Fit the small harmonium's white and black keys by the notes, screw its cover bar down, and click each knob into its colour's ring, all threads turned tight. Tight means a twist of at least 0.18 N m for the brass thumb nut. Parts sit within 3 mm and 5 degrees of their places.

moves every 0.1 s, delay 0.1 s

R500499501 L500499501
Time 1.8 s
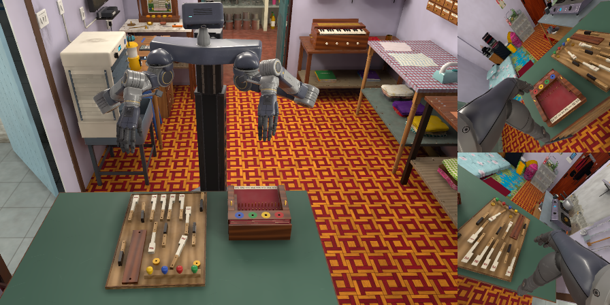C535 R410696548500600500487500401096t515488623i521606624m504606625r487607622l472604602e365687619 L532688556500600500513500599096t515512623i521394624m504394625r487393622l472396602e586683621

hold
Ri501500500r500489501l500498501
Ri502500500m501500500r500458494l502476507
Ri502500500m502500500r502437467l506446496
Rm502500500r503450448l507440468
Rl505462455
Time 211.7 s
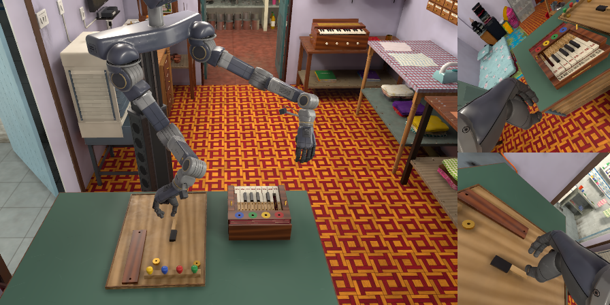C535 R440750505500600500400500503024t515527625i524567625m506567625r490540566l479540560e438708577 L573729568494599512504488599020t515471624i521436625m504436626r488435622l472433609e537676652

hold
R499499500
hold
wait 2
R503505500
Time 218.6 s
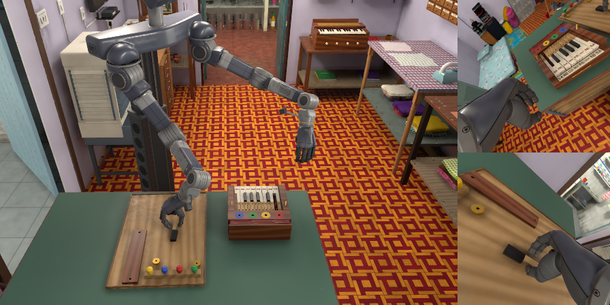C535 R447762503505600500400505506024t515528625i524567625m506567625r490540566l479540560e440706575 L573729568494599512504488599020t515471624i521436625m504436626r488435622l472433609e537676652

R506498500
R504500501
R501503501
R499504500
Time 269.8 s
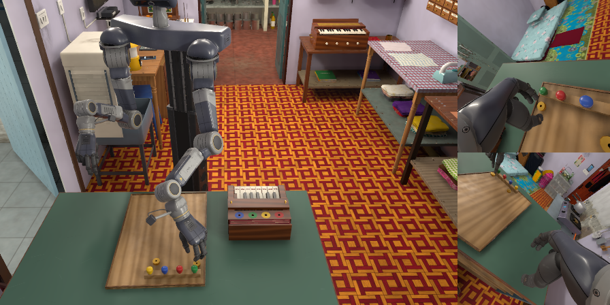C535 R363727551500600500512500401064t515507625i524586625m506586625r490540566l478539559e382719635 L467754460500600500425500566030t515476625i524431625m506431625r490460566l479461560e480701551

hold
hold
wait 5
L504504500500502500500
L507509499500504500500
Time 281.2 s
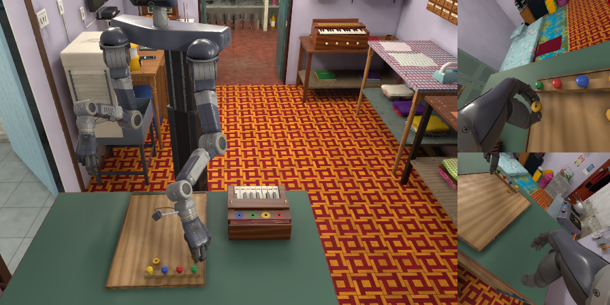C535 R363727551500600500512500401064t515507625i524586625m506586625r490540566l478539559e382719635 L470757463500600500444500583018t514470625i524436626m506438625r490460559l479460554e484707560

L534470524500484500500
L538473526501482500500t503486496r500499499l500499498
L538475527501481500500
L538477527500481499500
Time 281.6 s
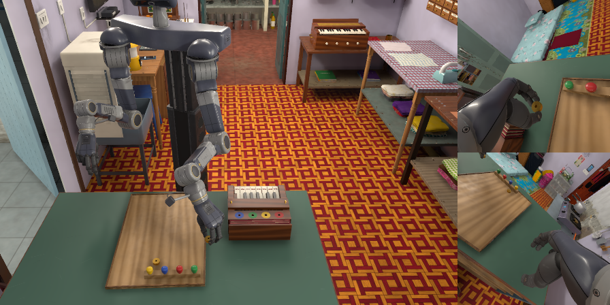C535 R363727551500600500512500401064t515507625i524586625m506586625r490540566l478539559e382719635 L486742473499600500425500566018t515470625i524436626m506438625r490459557l478459551e488709566

L538480527500481499500r499499499
L538483527501481500500
L538486527501481500500
L538489527500481499500
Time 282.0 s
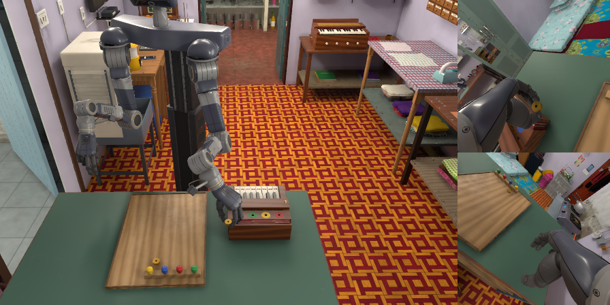C535 R363727551500600500512500401064t515507625i524586625m506586625r490540566l478539559e382719635 L500735483500600500411500545018t515470625i524436626m506438625r490458556l478458551e490711568

L538492527500481499500
L538494527500482500500e508500505
L537496527501482500500e509500505
L537498527501481500500e507500504
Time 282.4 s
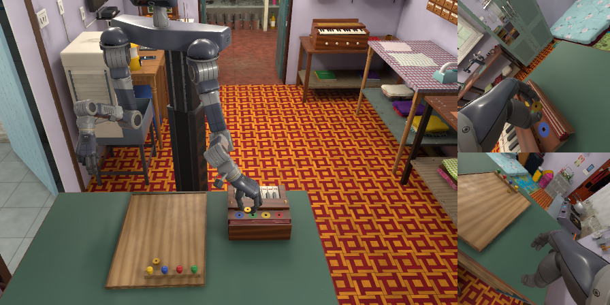C535 R363727551500600500512500401064t515507625i524586625m506586625r490540566l478539559e382719635 L518732494500600500402500518018t515470625i524436626m506438625r490458556l478458551e493711572

L537499527500481500500e506499504
L538499527500482499500e507499503
L538499527500482499500e508498502
L537499527500481500500
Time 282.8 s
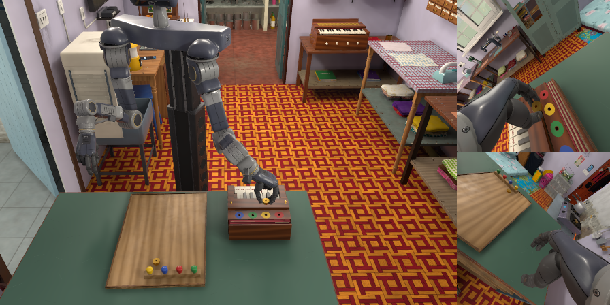C535 R363727551500600500512500401064t515507625i524586625m506586625r490540566l478539559e382719635 L535731505500600500401500489018t515470625i524436626m506438625r490458556l478458551e496711573

L535500526500482500500
L528505520500486500500
L518510514500491499500
L509512508501495499500
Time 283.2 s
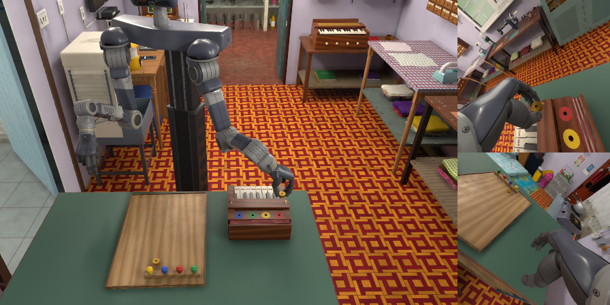C535 R363727551500600500512500401064t515507625i524586625m506586625r490540566l478539559e382719635 L551733515499600500407499463018t515470625i524436626m506438625r490458556l478458551e499710574

L502512504
L500507501
L499502501
hold
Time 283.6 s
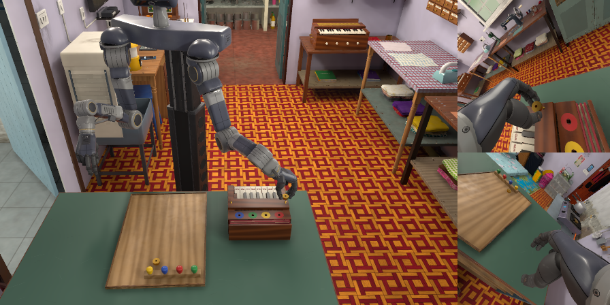C535 R363727551500600500512500401064t515507625i524586625m506586625r490540566l478539559e382719635 L553738516500600501408500460018t515470625i524436626m506438625r490458556l478458551e499711574

hold
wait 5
L500500500499500500500
L500501499
L500502500
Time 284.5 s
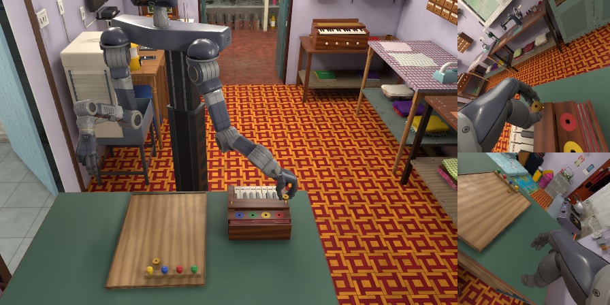C535 R363727551500600500512500401064t515507625i524586625m506586625r490540566l478539559e382719635 L553738516500600500408500460018t515470625i524436626m506438625r490458556l478458551e499711574

L500501500
L500501501500500499500
L500501502
L500502503
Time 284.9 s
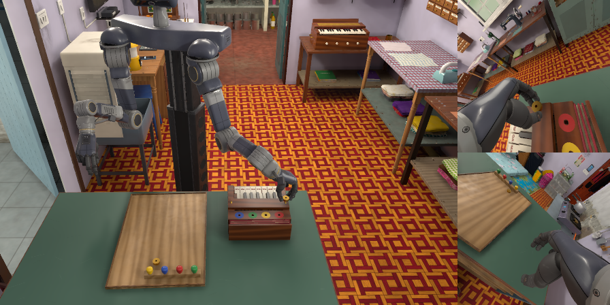C535 R363727551500600500512500401064t515507625i524586625m506586625r490540566l478539559e382719635 L553739515501600500408501460018t515470625i524436626m506438625r490458556l478458551e499711574

L500501503
L500502502
L499502501
L499502501
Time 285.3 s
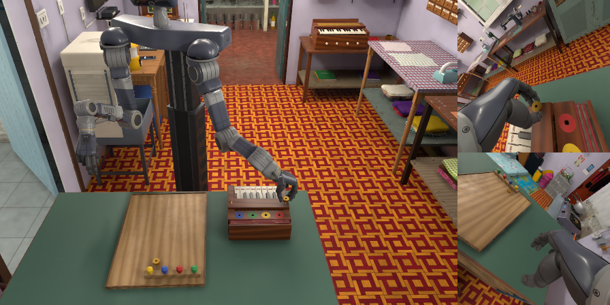C535 R363727551500600500512500401064t515507625i524586625m506586625r490540566l478539559e382719635 L554740516501600500408501460018t515470625i524436626m506438625r490458556l478458551e498711575

L499502501
Lt501486496r500499499
L499500501
hold
hold
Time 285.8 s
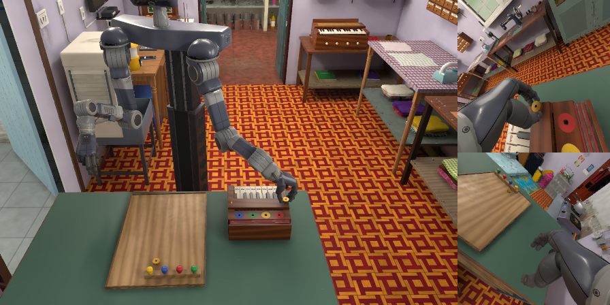C535 R363727551500600500512500401064t515507625i524586625m506586625r490540566l478539559e382719635 L554741516501600500408501460018t515470625i524436626m506438625r490457556l478458551e498711575

L499500501500510500500
L499500501500521501500
L499500501499534501500
L499501500499545501500
